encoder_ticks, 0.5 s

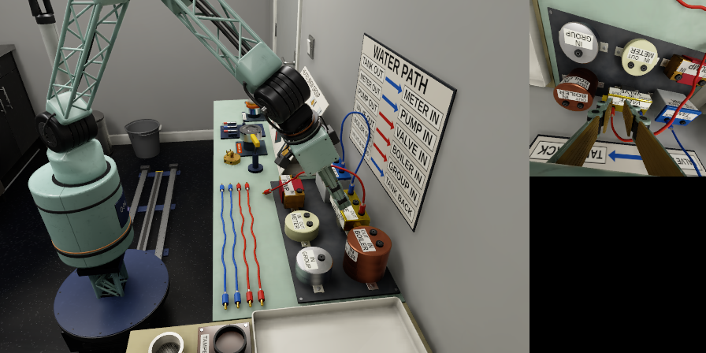R joints 38 34 92 37 40 -69, 833 -453 149, 48 12 -87, -11 99 7, 28. Torso joints 31. Camera 554 -1172 701, 10 83 -55, 99 -12 0
2475,2440,3099,2468,2499,1264,28,31

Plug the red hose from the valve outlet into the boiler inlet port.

2478,2382,3189,2384,2562,1504,28,31
